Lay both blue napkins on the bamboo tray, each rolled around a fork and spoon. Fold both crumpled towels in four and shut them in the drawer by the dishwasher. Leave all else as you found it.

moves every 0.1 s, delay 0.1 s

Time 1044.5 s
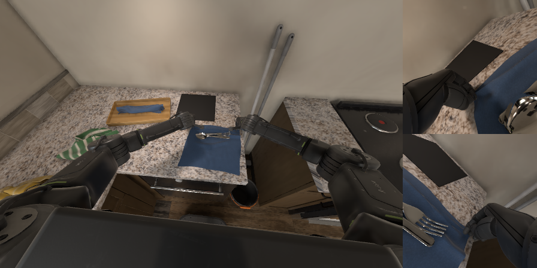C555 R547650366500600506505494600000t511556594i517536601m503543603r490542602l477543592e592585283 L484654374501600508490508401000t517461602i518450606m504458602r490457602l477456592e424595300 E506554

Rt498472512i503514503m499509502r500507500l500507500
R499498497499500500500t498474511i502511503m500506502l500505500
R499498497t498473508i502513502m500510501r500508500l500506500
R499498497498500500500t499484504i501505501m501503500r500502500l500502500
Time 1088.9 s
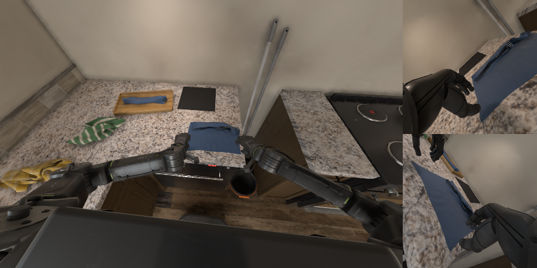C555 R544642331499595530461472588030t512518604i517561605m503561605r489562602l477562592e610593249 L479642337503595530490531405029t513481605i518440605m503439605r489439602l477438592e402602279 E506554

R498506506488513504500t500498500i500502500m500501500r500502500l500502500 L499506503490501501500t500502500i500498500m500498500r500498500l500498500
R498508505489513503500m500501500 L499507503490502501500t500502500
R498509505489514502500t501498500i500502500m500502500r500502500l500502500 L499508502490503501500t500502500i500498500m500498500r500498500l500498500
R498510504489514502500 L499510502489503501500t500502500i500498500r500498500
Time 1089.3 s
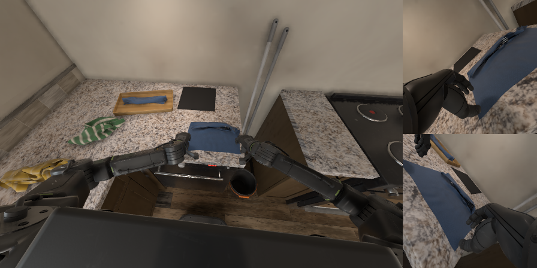C555 R543644333498599517476483596034t512516604i517563605m503563605r489563602l477564592e607596253 L479645338502598519488519403033t513483605i518438605m503437605r489437602l477436592e403601281 E506554

R498511504490514501500t500498500i500502500m500502500r500501500l500502500 L499511502489503501500t500502500i500498500m500498500l500498500
R498513503491513500500 L500512502490503501500r500498500
R498514502492512499500r500501500 L500512501491503501500t500502500i500499500
R498512501494510499500t500499500 L500510501493503501500t500501500
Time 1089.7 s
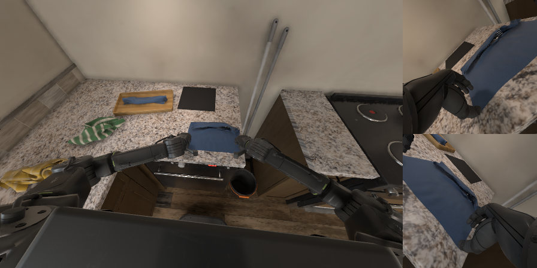C555 R543649334499600506492494599038t512514604i518565605m503565605r489564602l477566592e602599257 L479649338502600507484507402037t513485605i518436605m503435605r489435602l477434592e404600283 E506554

R499509500496508499500 L500508500495502501500
L500505499
hold
hold
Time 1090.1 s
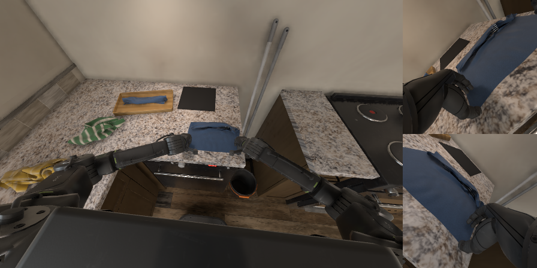C555 R543652334500600501500499600038t512514604i518565605m503565605r489565602l477567592e598602259 L479651338501600501482502402038t513486605i518435605m503435605r489435602l477434592e405599284 E506554

hold
hold
R499503501499500500500 L500503501500500501500
R499505503 L500505503
R499505502 L500505503
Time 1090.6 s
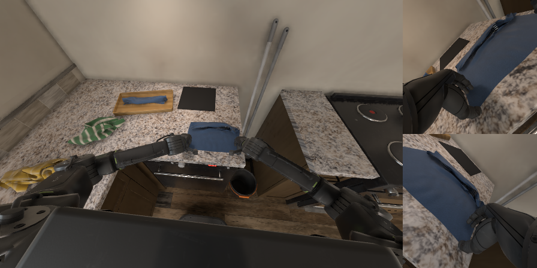C555 R542652335500600500500500600039t512514604i518565605m503565605r489565602l477567592e598602259 L479652338500600501482501402038t513486605i518435605m503435605r489435602l477434592e405599284 E506554

R500503501
hold
hold
hold
L500500499
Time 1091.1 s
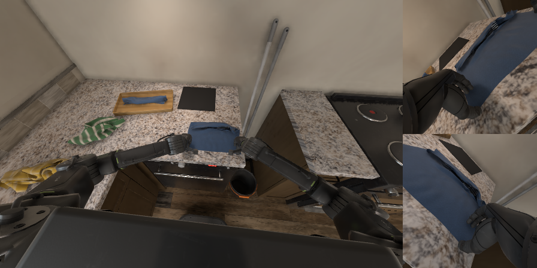C555 R542653335500600500500500600039t512514604i518565605m503565605r489565602l477567592e597603259 L479653339500600501482501402038t513486605i518435605m503435605r489435602l477434592e406600285 E506554

R500501499 L500501499
L500502499
R500501499 L500503499
R500501499 L500503499
R500501499500500501500 L500503499
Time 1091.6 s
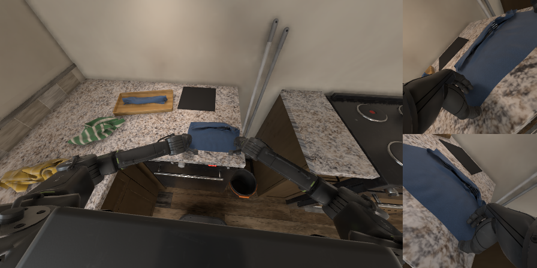C555 R542654335500600500500500600039t512514604i518565605m503565605r489565602l477567592e597603259 L479654339500600501482501402038t512486605i518435605m503435605r489435602l477434592e406600285 E506554

R500502499
Lm501499500
hold
L500502499
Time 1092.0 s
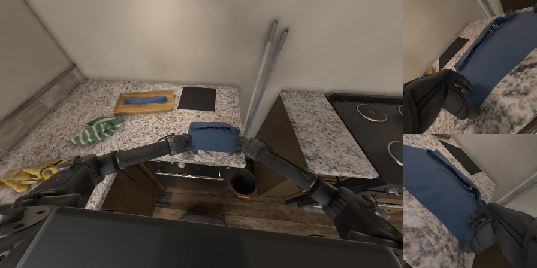C555 R542654336499600500500500600039t512514604i517565605m503565605r489565602l477567592e597603260 L479654340500600501482501402038t512486604i518435605m504435605r489435602l477434592e406600285 E506554

Lt501501500
L500502499500500500500
hold
Rm501501501
hold
Lm499500500
hold
Ri501500500
Rt500501500r500498500l500499500 Lt501500500r500502500
R500501500t500506500i500497500m500499500r500494500l500494500 Lt501495500i500503500m500501500r500506500l500505499
Rt501513498i499493499m500497499 L500502500t501487498i500507499m500503499
R500502501t502524494i499487498m500493499 L500502501t502476495i500513498m501506499
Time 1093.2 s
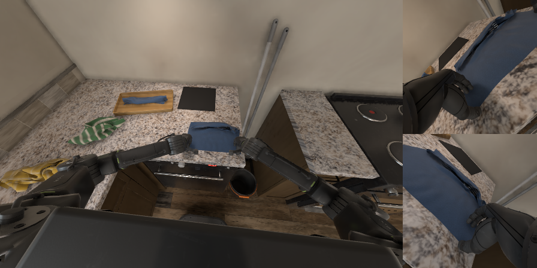C555 R542654336499600500500500600037t513515604i518564605m504565605r489563602l477565592e597603260 L479654340500600501482501402038t512486604i518436605m503435605r489437602l477435592e406600285 E506554

Rt503532487i499482495m500489497r500497500l500497500 Lt502474493i499514497m501508499r500503500l500503500
R500501501t502522491i500486496m500491498r500496500l500496500 L500501501t503475490i499516496m500510498r500504500l500504500
R500500501501500500500t501509496i500493498r500495500l500495500 L500501500t501490496i500509498m500507499r500506500l500506500
R500500501t500499502i500498500m500499501r500498500l500498500 L500501500t500501501i500503500m500504500r500506500l500506500
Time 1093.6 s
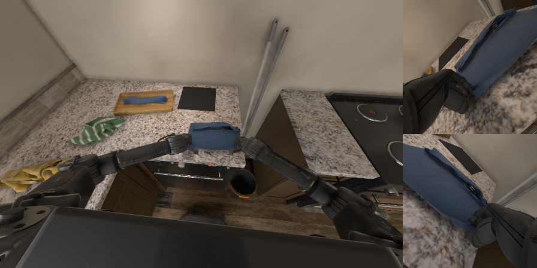C555 R542654336499600500500500600000t514541597i517551603m504554603r489558602l476559592e597603259 L479654340500600501482501402001t514461598i517450603m504444603r489442602l477440591e406600285 E506554

Rt499489505i500502501m500503502r500501500l500501500 L500501501t500504503i500502500m500501501r500505500l500505500
R500501501t498481507i500506502m499504503r500503500l500503500 L500502501t499507503i500500501m500499501r500501500l500501500
R500502501i500505502m499503502r500501500l500501500 L500502501501500500500t499511504i500496501m500497501r500498500l500498500
R500502501t499490503i500506502 L500502501t499513504i500493502m500496502r500496500l500496500
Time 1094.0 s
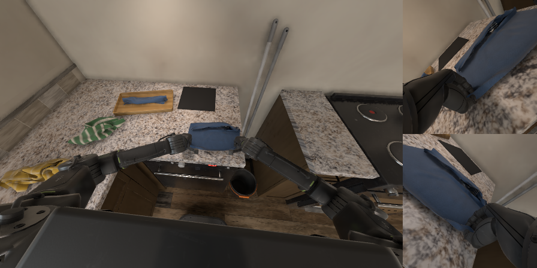C555 R542654337499600501500499600008t513532602i517552604m504554604r489557602l476558592e597603260 L480654341500600501482501402002t514464601i517451603m504448603r489448602l477446591e407600285 E506554

R499503501t500497501i500502501m500500501r500498500l501498500 L500502501t499509503i500494502m500498502r500498500l500498500
R500502501501500499500t500503499i501500500r500495500l501495500 Lt499507502i501495502
R500502501t501511497i500496499m500498499 L500503501500500500500t499504502i500498501m500501501r500502500l500502500
R500502501t503522492i500490497m500496498 L500503501t500496500i500502500r500506500l500506500
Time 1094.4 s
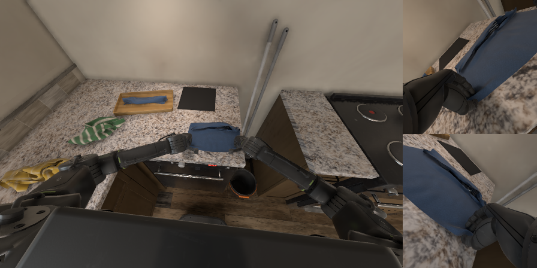C555 R542654338499600501500499600017t512526604i517555605m503555605r489555602l477557592e597603261 L480654342500600502482502402012t513472603i517447605m504446605r489445603l477443591e407600286 E506554

R500502501501500500500t504529486i499485495m500493497 L500503501501500500500t501487496i500507498m500503499
R500501501t503523488i499487495m500493498r500498500l500498500 L499503501t502477491i500512496m500506498
R500501501502500500500i500487495m500494498 L500502502502500500500t503474488i499513495m500507497r500503500l500503500
R500502501t503519489m501494499r500497500l500497500 L500501501502500500500
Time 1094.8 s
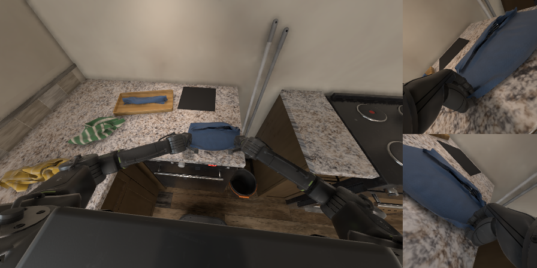C555 R542654338500600503500497600000t514541599i517550604m503550603r489552602l477553592e596604260 L480654342500600503482503402000t513464602i518452604m504450604r489451603l477449591e407600286 E506554

R500502501502500500500i500485494m501494498r500497500 Lt503479488i499513495m500505498
R499501501t503519489i498484494m501493498l500497500 L500502500502500499500t504478487i500515494r500502499l500502500
R499501501502500500500i498484494r500498500 L500502501t504477486m500505498
R500502501t503519488 L500502501502500500500t504476485i500517493r500502500
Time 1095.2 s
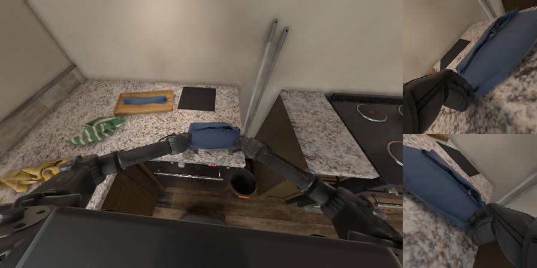C555 R542654339500600505500495600000t514542599i518551604m504549604r489548602l477550592e596604260 L480654342500600505482505402000t513461601i517451604m503453603r489453602l477451591e407601285 E506554

R500502501t503520488i500482493m500493497r500498500l500499500 L500502501501500500500l500501500
R501502501 L501502501i497517493m501505499l500501500
R500502501500500500500l500499500 L501502501i493514494m501506498r500501500l500502500
R501502501m500493497 Lt503478487r500501500
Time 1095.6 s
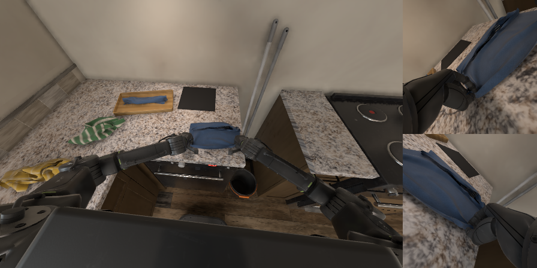C555 R542654339500600506500494600000t513542600i514551604m504548604r489546603l477548592e596604260 L480654343501600507482507402000t514459600i524454604m503453603r489454602l476453591e407601285 E506554

Li496516493
Lt506479487r500501500
Rt505521487 Lt507479487i500518492m500509496
hold
Lr500501500
hold
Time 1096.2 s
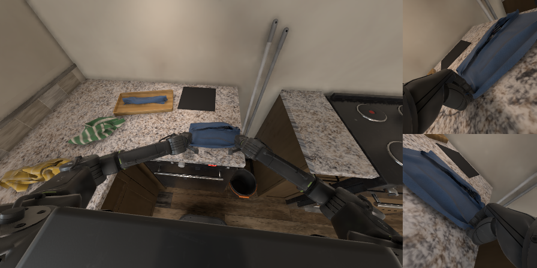C555 R542654340500600507500493600000t512542600i514551605m503548604r489546602l477548592e596604260 L480654343501600507482507402000t509457600i515452604m502451605r489456602l476454591e407601285 E506554

Lm502510496
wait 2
Ri503481492 Ll500501500
Lt508478486
Rl500499500
